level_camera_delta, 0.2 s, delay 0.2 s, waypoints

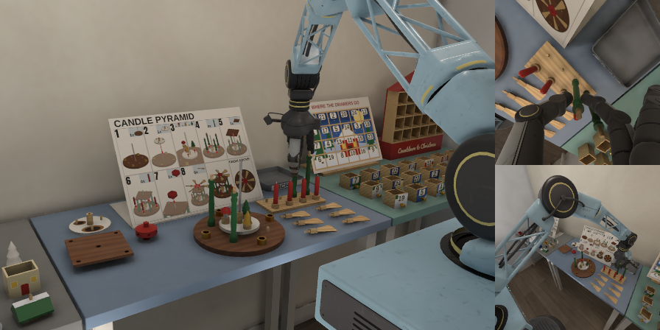R 159 421 1336, 1 100 7, 26 -7 96, 13, tips 0 -21 176, 30 122 160, 0 16 178, -30 122 160. Camera 534, 1 30 95, 100 -3 0

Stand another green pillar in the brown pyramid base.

R500500500500501499487t500512496i500497502m500482492r500497502
